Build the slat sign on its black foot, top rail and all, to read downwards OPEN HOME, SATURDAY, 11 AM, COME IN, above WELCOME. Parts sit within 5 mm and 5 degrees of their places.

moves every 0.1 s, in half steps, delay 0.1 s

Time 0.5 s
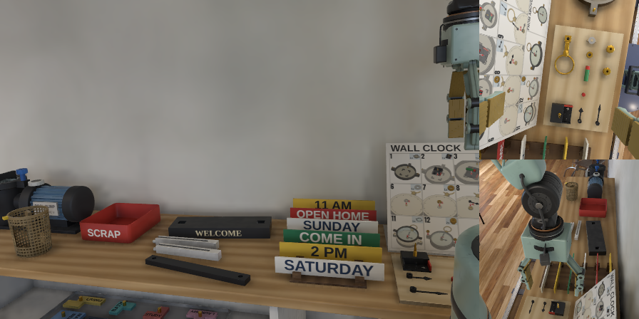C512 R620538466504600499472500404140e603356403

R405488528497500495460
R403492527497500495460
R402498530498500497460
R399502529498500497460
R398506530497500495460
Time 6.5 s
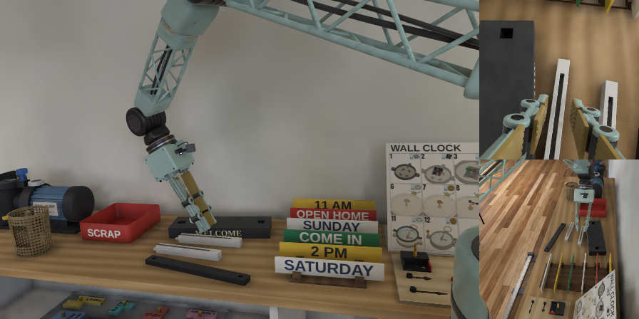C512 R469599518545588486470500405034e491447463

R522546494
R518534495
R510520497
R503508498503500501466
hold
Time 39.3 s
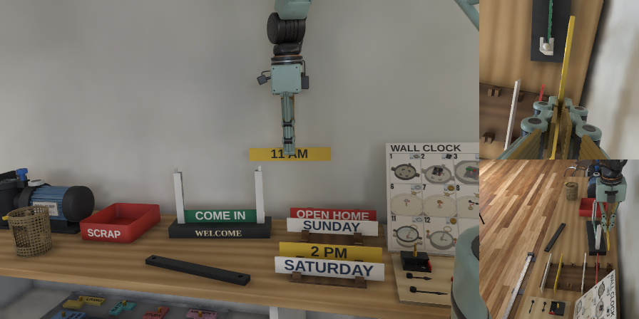C512 R534551537500600504520496598005e559386452

R394446502498494505500
R388452501498494505500
R384464501497494504500
R382480502497494504500
R385508503498496505500
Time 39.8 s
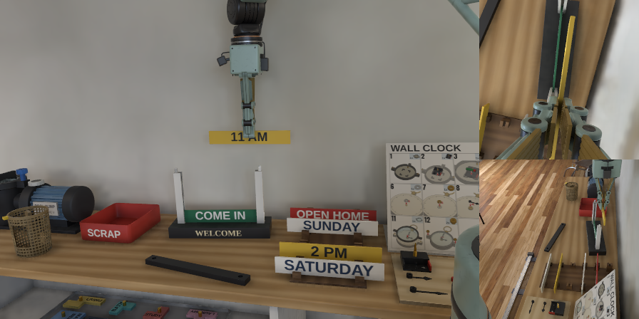C512 R504537538498600502516498599005e546386447

R392534503499496507500
R419554502
R448562502
R475550500
R491530500
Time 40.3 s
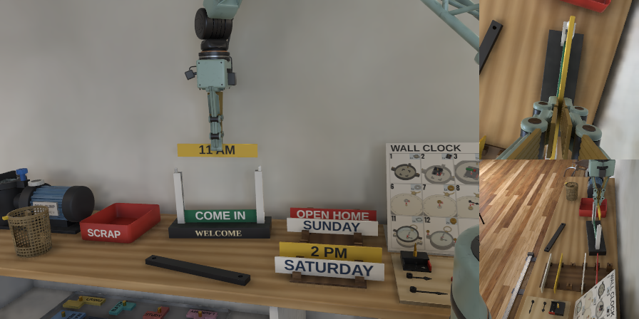C512 R479547538496600500513500599005e532396452

R500512500
hold
hold
hold
R500518500
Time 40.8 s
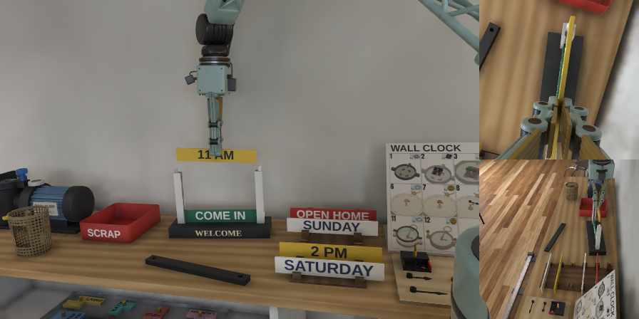C512 R479549538495600501513500599005e532398453

R500534500
R498536501500498500500
R500522500
R503514498
R508512498
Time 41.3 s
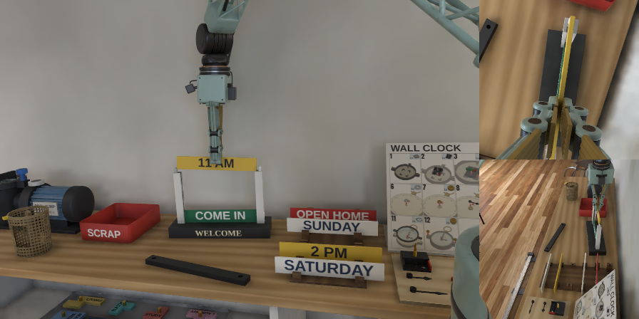C512 R479556538495600501512500599005e530401456

R506512499499500498500
R501514502499500494500
R496522500500500491500
R493532499500500491500
R494548501
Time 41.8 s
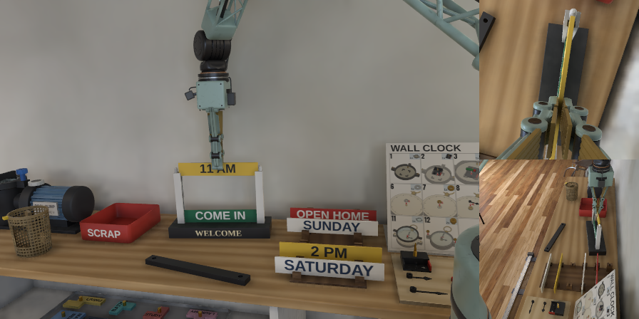C512 R479561538499600500512500599005e528404457

R498566501
R500580500
R500584500
R500576500
R502558499
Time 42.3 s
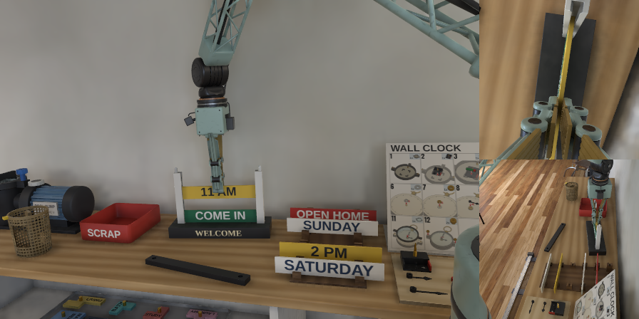C512 R479580539501600499512501599005e523414464

R500534500
R500520500
hold
hold
hold
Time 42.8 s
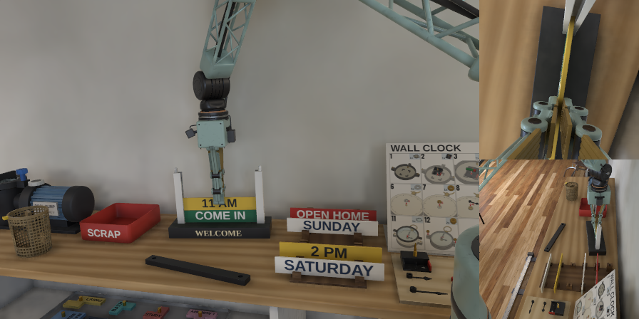C512 R479587539500600500512500599005e521419467

R499500498500500500520
hold
hold
hold
hold
hold
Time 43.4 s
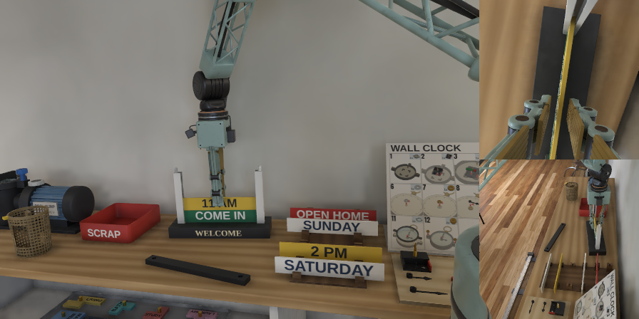C512 R479587538500600500512500599026e521419467

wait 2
R500484500
R502456499
R513430486500502500500
R531422462500504500500
R551430439498504501500
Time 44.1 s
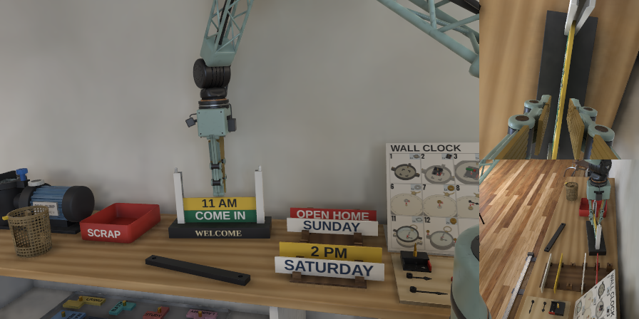C512 R481577536500600501513500599026e523413463

R564450423498504501500
R571472414497504499500
R575486408496504497500
R576494407495504496500
R576504407495504496500
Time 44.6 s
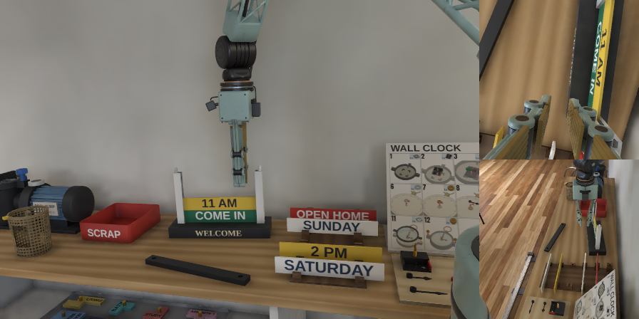C512 R499567514498600502517499598026e535392449

R576512407496504497500
R575516408496504497500
R574520411494504497500
R574526411494504497500
R574534411496504497500
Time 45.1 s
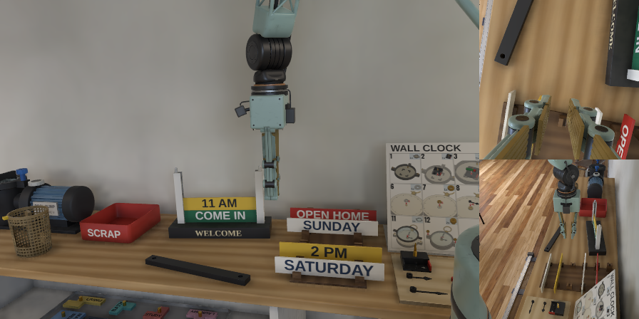C512 R519570489499600501521499598026e544382440

R572538412
R570546415496504497500
R567554419
R559562426496504497500
R551568435
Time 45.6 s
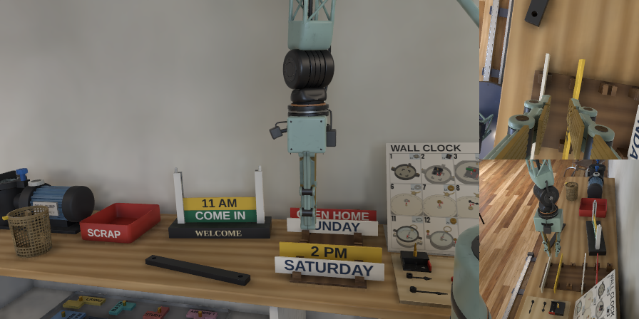C512 R538583466499600501524499597026e549382442

R538562453496502497500
R521544472
R510524485
R504510495
hold
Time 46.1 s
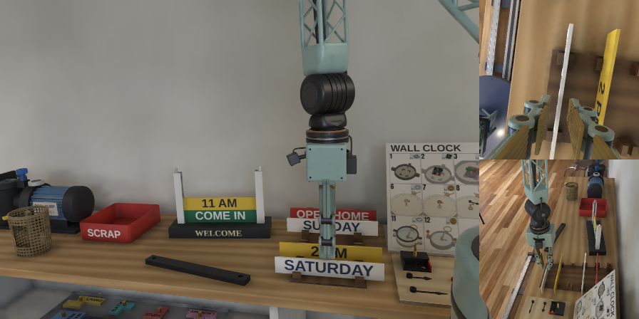C512 R545594457500600500525500597026e546392454

hold
hold
R498518501
R498536501
R499540503
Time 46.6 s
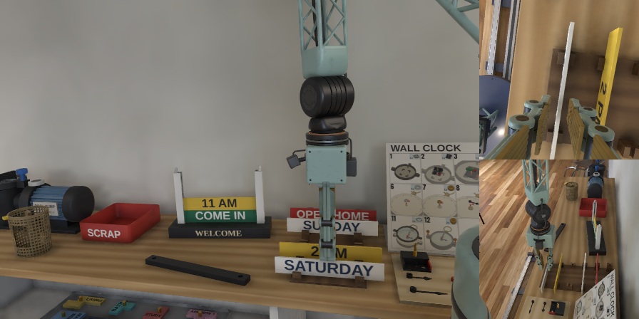C512 R545597457500600500525500597026e546393455

R501530502
R502518499
R498510501502500499474
hold
hold
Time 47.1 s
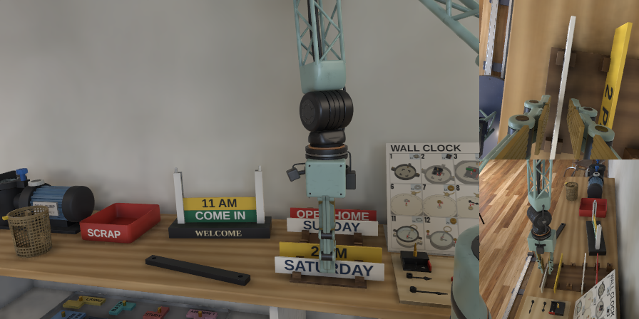C512 R545603458500600500525500597025e543400462

hold
hold
hold
R502496499
R500474500
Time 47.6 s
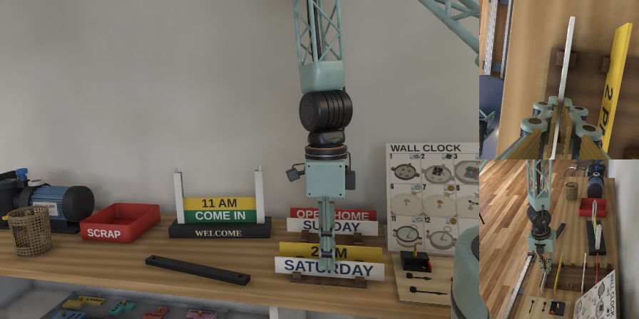C512 R545603458500600500525500597005e543401461

R498452501
R494434506
R490432515
R483436523498498501500
R477442529
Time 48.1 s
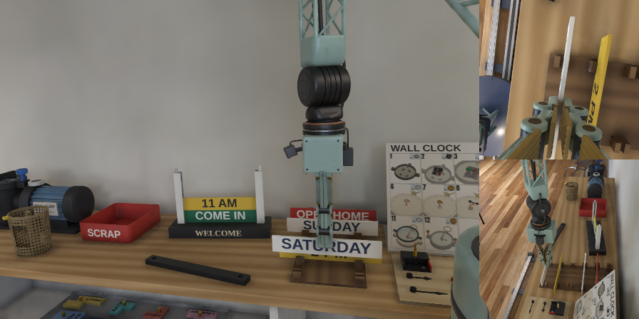C512 R544590459500600500525500597005e547388450

R472446532500498500500
R462438547501496502500
R452428561
R444426568499496503500
R440432573
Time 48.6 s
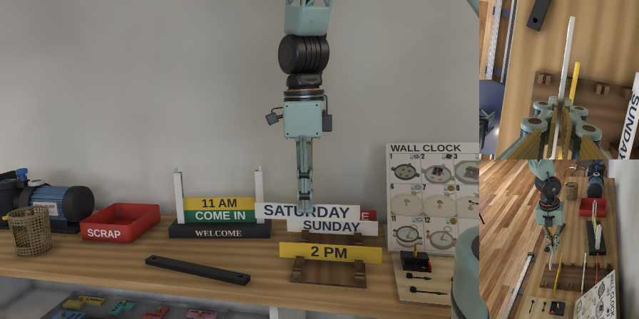C512 R533571472499600500523500597005e551377436

R437436576502496503500
R437440576
R436446577502498503500
R433450581502496503500
R431452582502496503500
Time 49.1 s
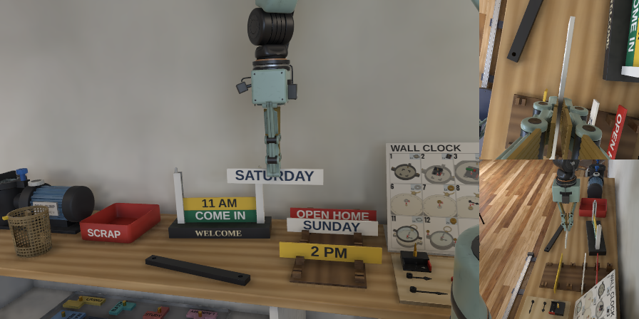C512 R518555490499600500520501598005e550374430

R430456585
R431464586503498505500
R428468588503496505500
R428476588
R424484590505496504500
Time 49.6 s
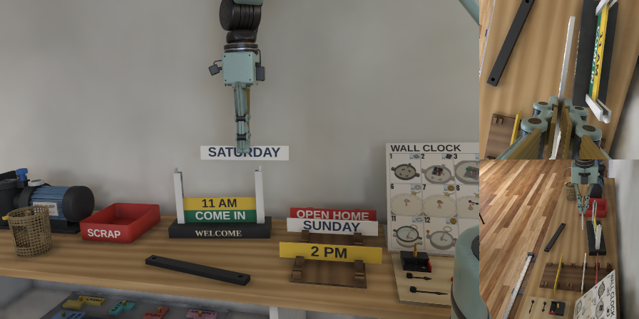C512 R498542515497600499517502599005e543380437

R424502590505496504500
R429518586505496504500
R444534568505496504500
R462542547
R480536525
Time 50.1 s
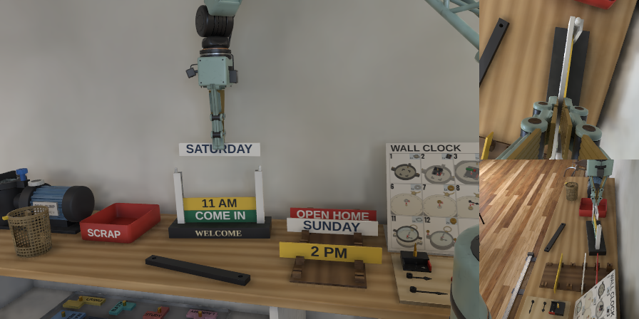C512 R481545536497600499513502599005e533394450

R492524511
R499512503502500503500
hold
hold
hold
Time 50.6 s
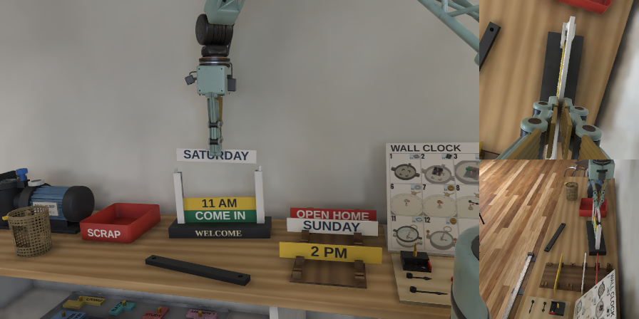C512 R479549538495600501513500599005e531398453

R500518500
R500532500
R498534501500498500500
R500522500
R504516500
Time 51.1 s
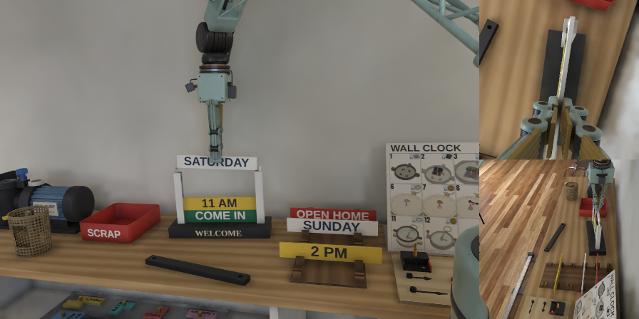C512 R479554538495600500513500599005e530400455

R508514498
R506510499501500497500
R500512500500500496500
R494522501498500492500
R494534501500500491500
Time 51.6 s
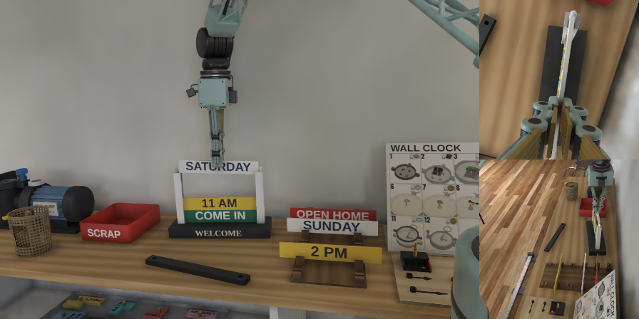C512 R480559538497600500512500599005e530402456

R496548500
R497562499
R500564500
R500556500
R500536500
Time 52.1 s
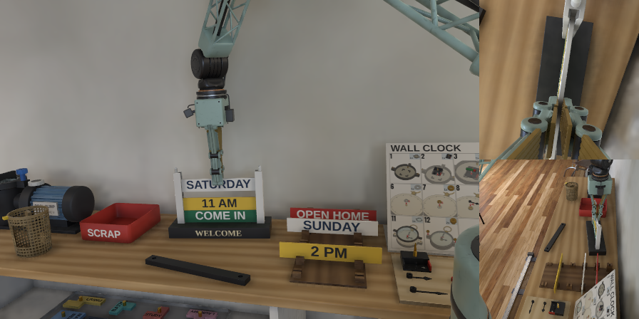C512 R479572538501600500512500599005e524411461

R500518500
R502506499
R500502500
hold
hold
R500502500500500500520
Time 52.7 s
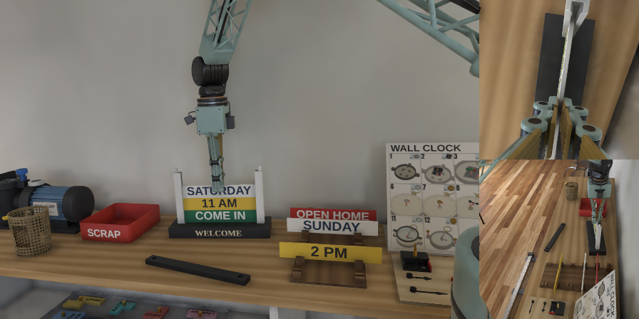C512 R479577538500600500512500599005e523413463

hold
R500500500
hold
hold
hold
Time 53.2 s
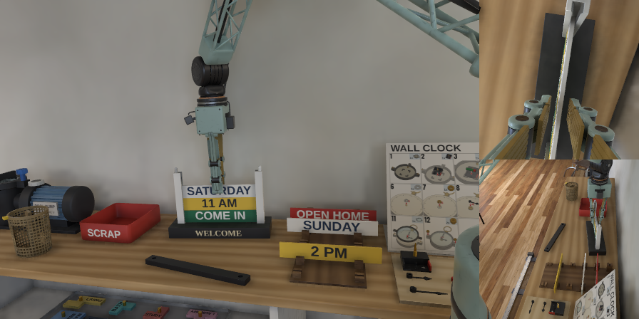C512 R479577538500600500512500599026e523413463

R500494500
R500472500
R502444499
R516418496500502500500
R531404494498504501500
R558410488498504501500
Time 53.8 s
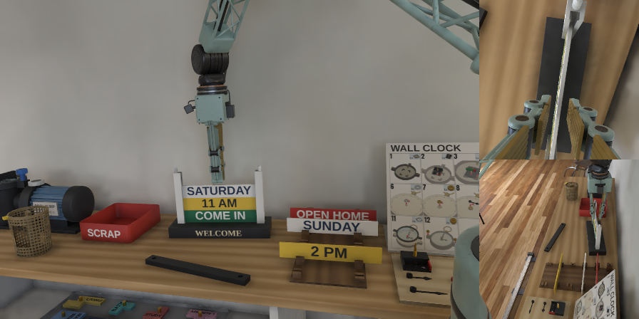C512 R480566538500600501513499599026e526407459

R578428484497504499500
R597450480497506499500
R606470480
R609488478498504497500
R611502477498504497500
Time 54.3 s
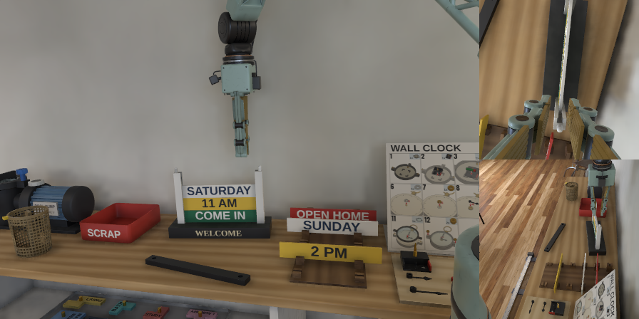C512 R499549534499600501517499599026e542390450

R611516477498504497500
R612528479498504497500
R607538479498504497500
R603546479498504497500
R597556480498504497500
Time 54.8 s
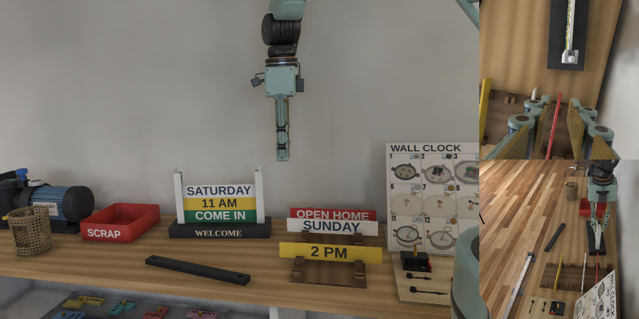C512 R531554528499600501520499598026e558384449

R590566481498504497500
R583574484499504498500
R574582484501504497500
R559586487
R543582492501502497500
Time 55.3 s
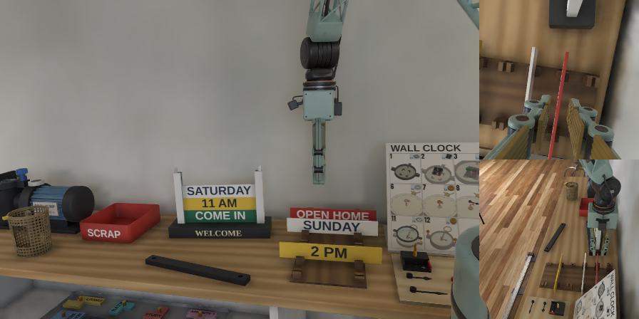C512 R555572523499600500524500597026e569390458

R527562494
R514538497501502497500
R503516498
hold
hold
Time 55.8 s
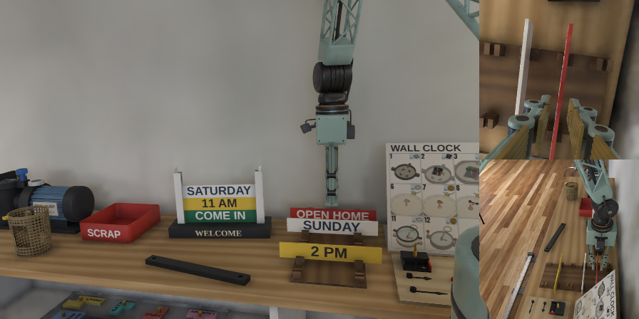C512 R562586521499600500526500597026e571397467

hold
R500518500
R500536500
R500540500
R500530500
